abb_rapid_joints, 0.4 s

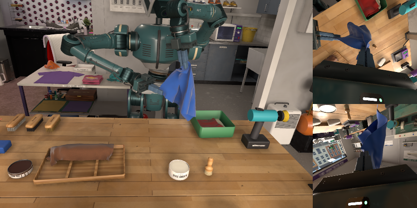R joints 94 43 -119 125 145 33 -60, 460 9 246, 59 79 -15, -80 60 0, 2. L joints 125 6 -115 59 121 -103 6, 523 87 388, -2 24 -97, 63 76 18, 3. Torso joints 498. Base. Camera 1352 -60 604, -90 5 -43, 3 100 6
T_ROB_R: MoveAbsJ [93.6,42.8,-119.1,124.9,145.2,33.2,-60.3], vmax, fine, tool0;
T_ROB_R: g_MoveTo 2.0;
T_ROB_L: MoveAbsJ [125.1,5.9,-115.1,59.3,120.9,-103.0,6.3], vmax, fine, tool0;
T_ROB_L: g_MoveTo 2.6;
Set_torso [498.4];
Set_base [0.0,0.0,0.0];

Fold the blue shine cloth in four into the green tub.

T_ROB_R: MoveAbsJ [78.2,53.6,-99.5,119.7,118.5,5.9,-43.6], vmax, fine, tool0;
T_ROB_R: g_MoveTo 3.3;
T_ROB_L: MoveAbsJ [125.2,8.1,-114.3,63.0,119.8,-98.1,8.6], vmax, fine, tool0;
Set_base [0.0,-0.3,0.0];
